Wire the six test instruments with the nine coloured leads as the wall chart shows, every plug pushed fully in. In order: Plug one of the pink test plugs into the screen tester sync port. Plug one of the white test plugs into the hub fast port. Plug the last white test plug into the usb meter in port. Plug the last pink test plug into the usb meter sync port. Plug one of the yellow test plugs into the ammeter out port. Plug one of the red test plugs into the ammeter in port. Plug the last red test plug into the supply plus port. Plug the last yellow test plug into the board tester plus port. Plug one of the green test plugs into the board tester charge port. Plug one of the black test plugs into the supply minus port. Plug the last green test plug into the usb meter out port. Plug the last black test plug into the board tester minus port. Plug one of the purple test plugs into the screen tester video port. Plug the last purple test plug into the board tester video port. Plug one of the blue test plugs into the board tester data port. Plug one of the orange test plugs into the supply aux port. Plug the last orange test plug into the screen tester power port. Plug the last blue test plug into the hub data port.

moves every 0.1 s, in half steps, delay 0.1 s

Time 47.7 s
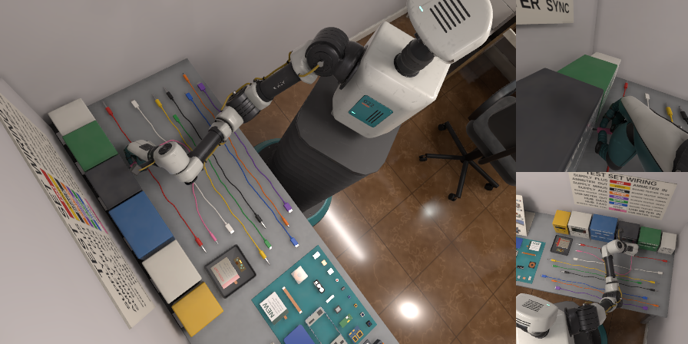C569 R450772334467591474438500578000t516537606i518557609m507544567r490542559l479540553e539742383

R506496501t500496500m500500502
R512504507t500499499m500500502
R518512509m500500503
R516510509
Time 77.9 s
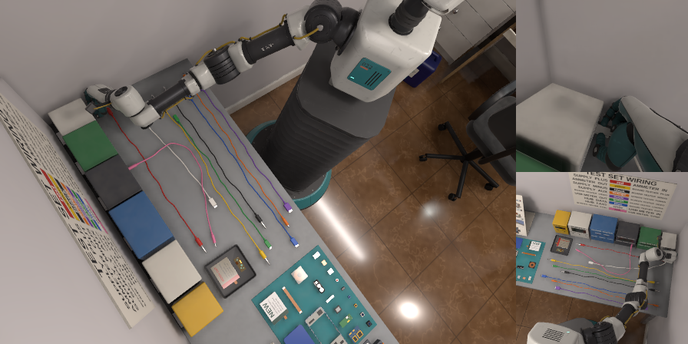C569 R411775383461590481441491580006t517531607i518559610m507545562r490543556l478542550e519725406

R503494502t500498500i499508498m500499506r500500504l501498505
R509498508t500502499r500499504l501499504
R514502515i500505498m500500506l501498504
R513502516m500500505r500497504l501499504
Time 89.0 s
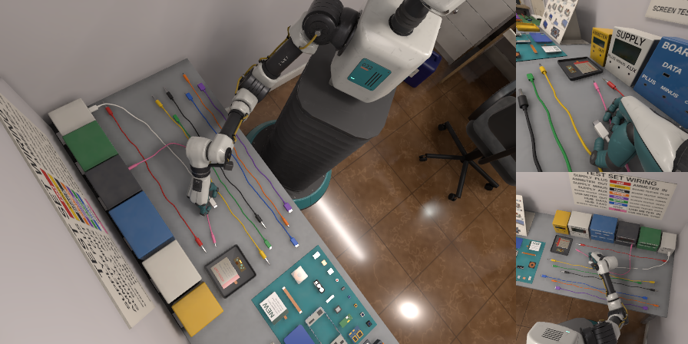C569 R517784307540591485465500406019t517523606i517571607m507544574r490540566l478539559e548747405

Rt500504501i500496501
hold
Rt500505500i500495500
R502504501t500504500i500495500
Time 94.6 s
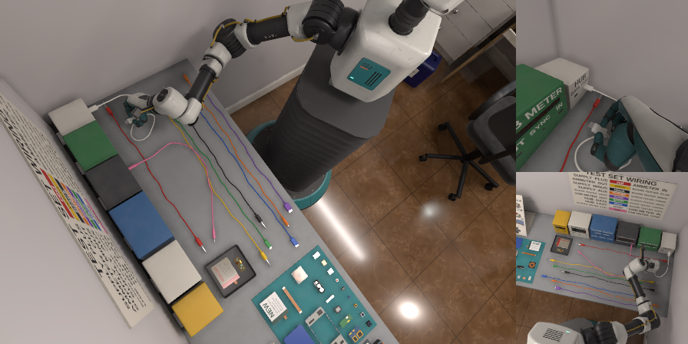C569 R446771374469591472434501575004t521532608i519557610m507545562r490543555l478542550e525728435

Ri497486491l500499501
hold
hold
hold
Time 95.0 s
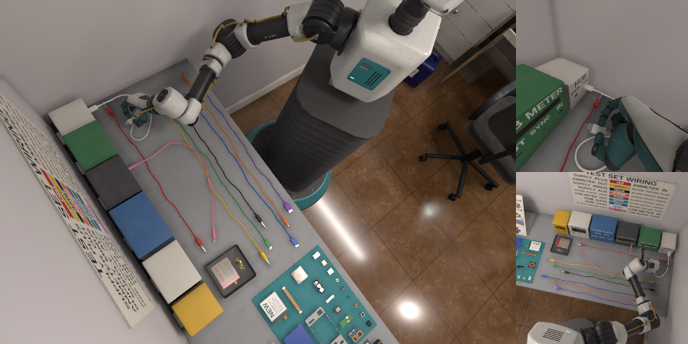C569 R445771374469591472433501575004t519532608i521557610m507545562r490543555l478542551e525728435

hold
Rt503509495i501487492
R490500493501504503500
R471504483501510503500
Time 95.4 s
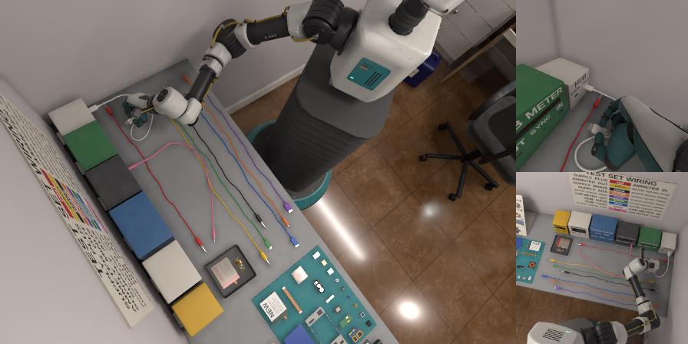C569 R445771374469591472433501575004t520532608i519557610m507545562r490543556l478542551e525728435

R456510472502514501500t500509495i502488493
R452510467500514500500t500510494i503487492
R457510471500510500500t500512493i503486491m500500501
R464508475t500514492i504484489
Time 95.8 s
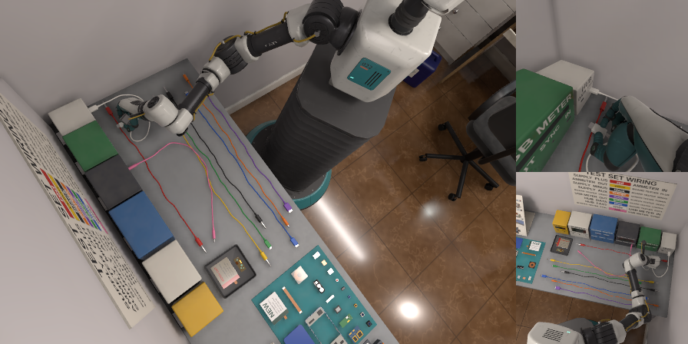C569 R438773370466591474439500580004t521531608i518557610m507545562r490543556l478542551e526733420

R473504479t500515491i504482488
R480500484t501517490i505481487
R486496488t500516490i504481487
R491496492t500512493i503485490m500501499l501501499
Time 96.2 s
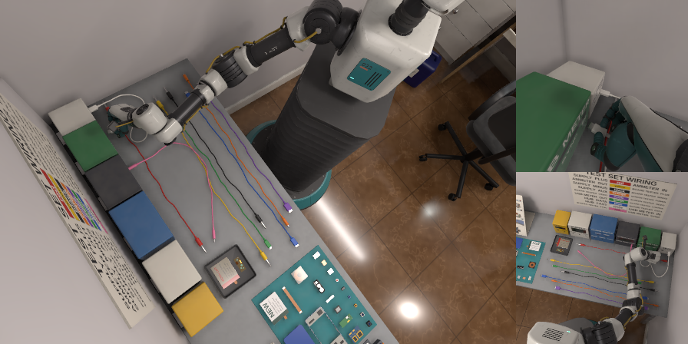C569 R431774365466591475441500581004t521531608i518557610m507545563r490543556l478542551e526732409

R495494494t499509495i502488493
R499496494
R499496494i503487492
R496496495t500512493i503485490m500499500l500499501
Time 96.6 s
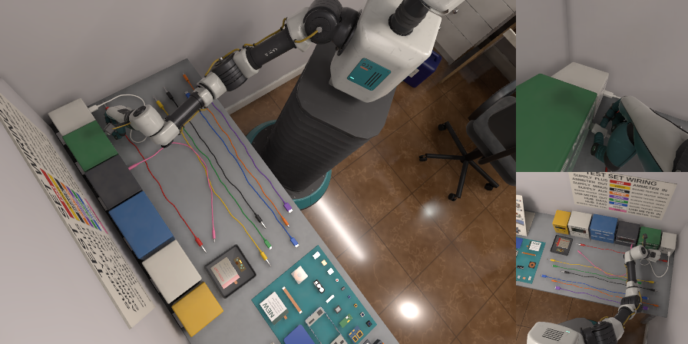C569 R430774364466591475441500581005t520531608i518557610m507546562r490543555l478543550e525732405

R495496494t501513492i504483489
Rt501515491i504482487
Rt502517490i504480486
Rt502519489i505479485
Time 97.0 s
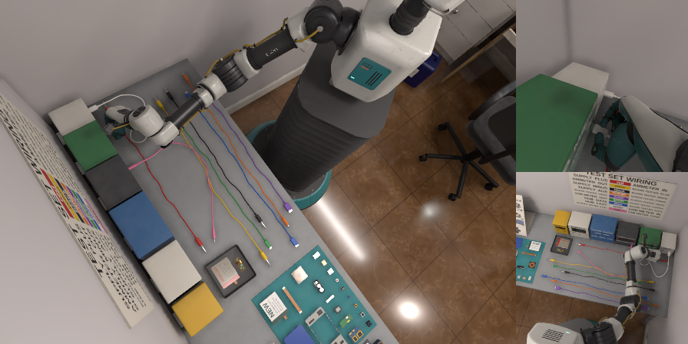C569 R429774364466591475441500581004t519532608i518557610m507545562r490543556l478542551e525731404

hold
hold
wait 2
R503496499
R508496506
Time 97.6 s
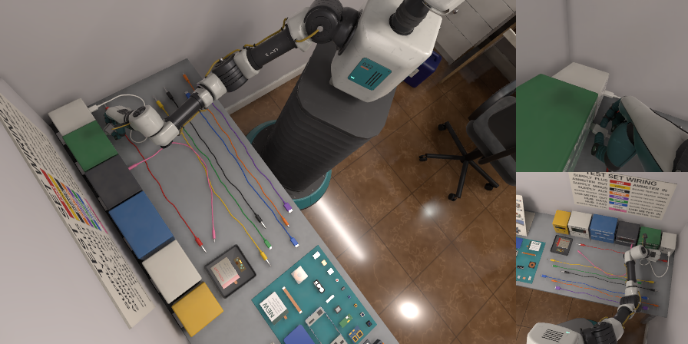C569 R429774364466591475441500581004t519532608i518557610m507545562r490543556l478542551e525731404

R513498509
R517496511t500517490i504480486
Rt500512493i504484489l500501499
Rt499508495i502487492
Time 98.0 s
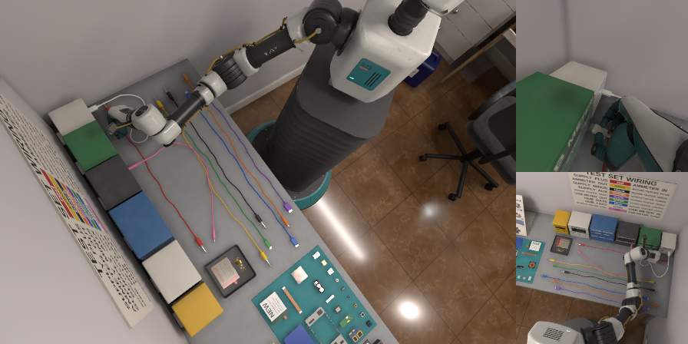C569 R431775365466591475441500581004t520532608i519557610m507545562r490543556l478542551e526732408

R503496502
Rl501500500
Ri495487491
Rt503509494i494487491
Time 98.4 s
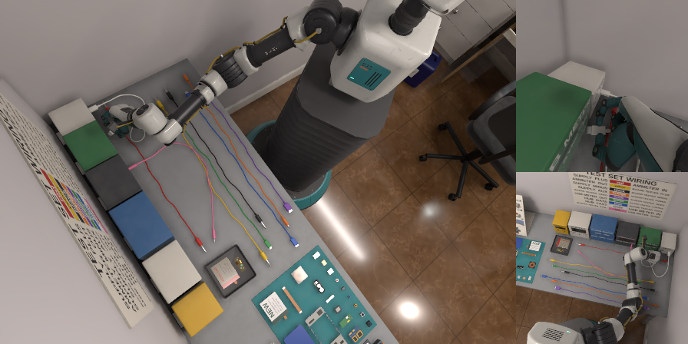C569 R431774365466591475441500581004t517531608i527555610m507545562r490543555l478542550e526733409

hold
Ri501487492
hold
hold
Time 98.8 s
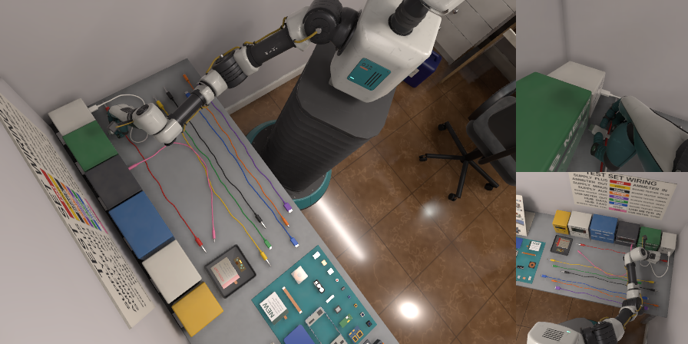C569 R431774365466591475441500581004t521531608i518556610m507545562r490543555l478542550e526733409

hold
hold
hold
hold
hold
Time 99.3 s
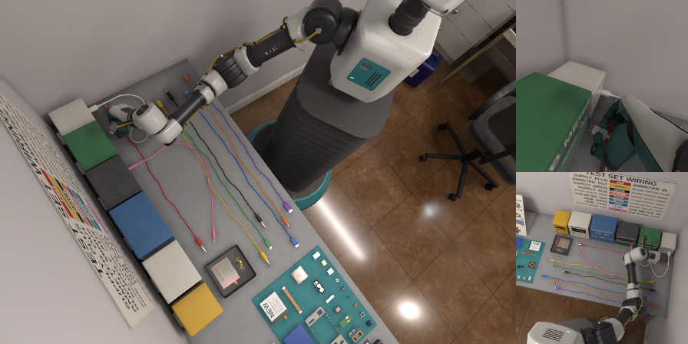C569 R431774365466591475441500581004t521531608i518556610m507545562r490543555l478542550e526733409

hold
hold
Rt498509494i502488492
hold
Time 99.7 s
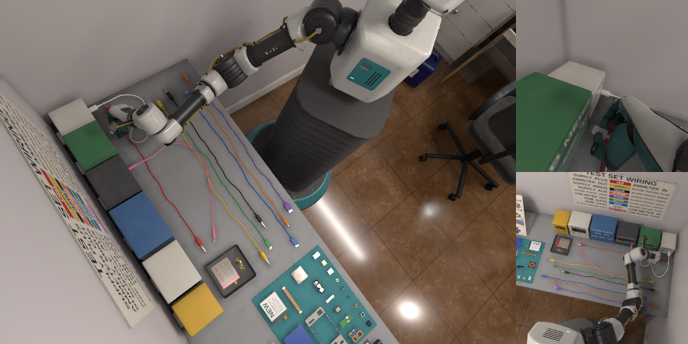C569 R431774365466591475441500581004t521531608i519556610m507545562r490543555l478542550e526733409

hold
Rt499507497i497495498l500499501
Rt500508497i498495498
Rt501510496i499494497
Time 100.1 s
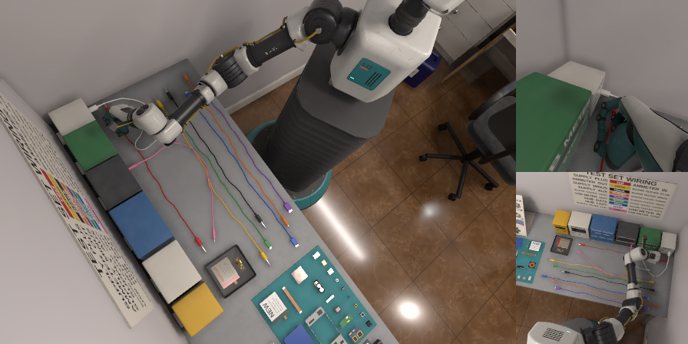C569 R431774365466591475441500581000t518537604i523547605m507545562r490543555l478542551e526733409

Rt502512494i499493495
Rt502514492i501489492
Rt503516491i503487490
R502500501t503514492i502489492m500501499r500501499l500501499
R500516500500502500500t502509495i501493495m500501498r500501498l500501498
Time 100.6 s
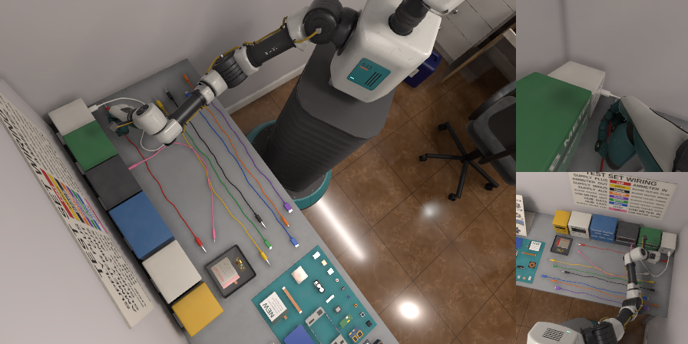C569 R431774365466591475441500581000t517538605i520548606m507545562r490543556l478541551e526733409

R500520500t502504498i501498498m500501497
Rt501499500i500502500m500500499l500501499
R502498501m500499503r500499502l501499502
Rm500498505r500498504l501498504
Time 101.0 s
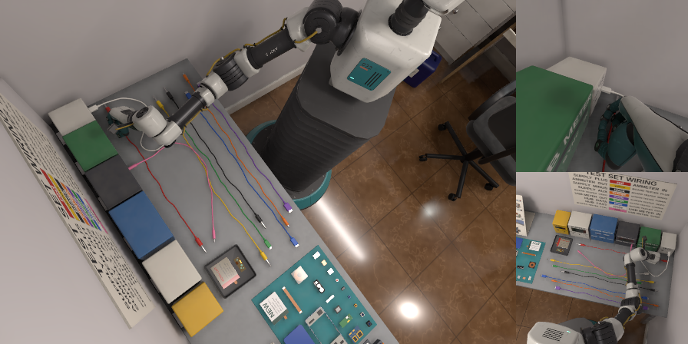C569 R431778365466591476442500581000t517538605i521549606m507546560r490544554l477543549e526733407

R508484506500502500500t500499500i500501500m500499505r500499502l501499501
R520460513500506500500t500495500i499507501m500499506r500499502l501498503
R538448526500512500500t500492501i498515502m500500506r500498506l500499504
R564460541500522500500t499489502i497517501m499500506r500499505l501499507
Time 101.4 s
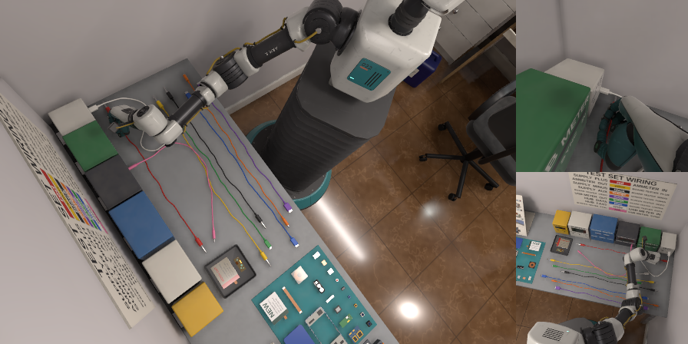C569 R432775366465591476443500582000t517536605i520552607m507544566r490542557l478541552e526733409

R582480551500528500500t500492502i498511500m499500506r500499503l501499506
R588494555500532500500t500496500r500500502
R587500554500534500500r500500502
R583502552501532498500r500500502
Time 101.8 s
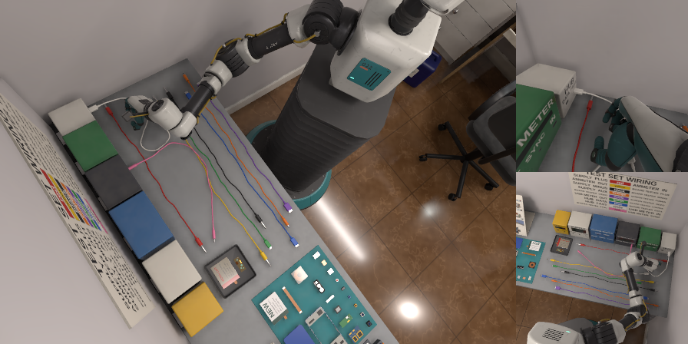C569 R446770375461590482458500591015t517526607i517569608m506544574r490540563l479539559e528734422

R572502547501528498500i500499500r500500502
R559502538501522498500r500500502
R541500525501516498500
R521500512
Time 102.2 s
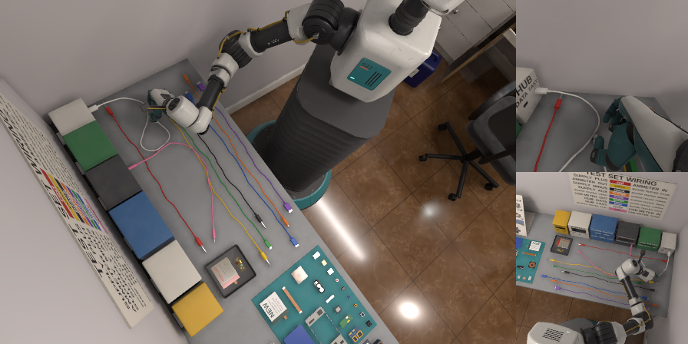C569 R460771385458590490476500597015t517526606i517568608m506544574r490540565l479539560e531735431

hold
hold
hold
hold
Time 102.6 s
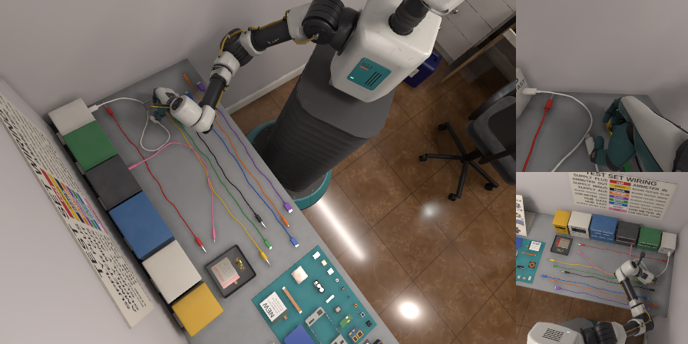C569 R463771387459591491479500598015t517526606i517568608m506544574r490541566l479539560e531735432

R473490496500510500500
R447486493499522502500
R425480490499530502500
R420480489500532500500
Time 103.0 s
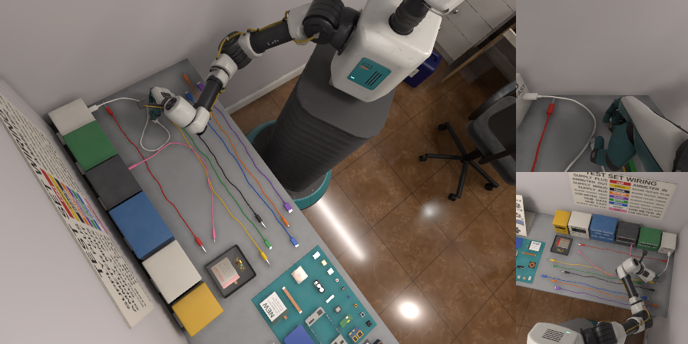C569 R457770386458591494486500599015t517526606i517568608m506544574r490541566l479539560e529734427

R419478491500530500500
R426480491500528500500
R441484494501524503500
R457486495501518503500
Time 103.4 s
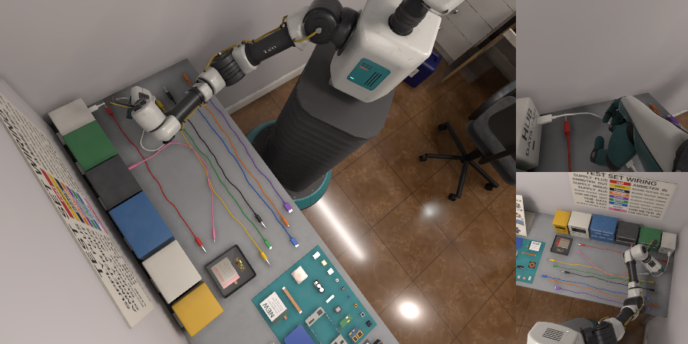C569 R441767385459591503507500600015t517526606i517568608m506544574r490541566l479539560e523730407

R479490498
hold
R503496502
hold
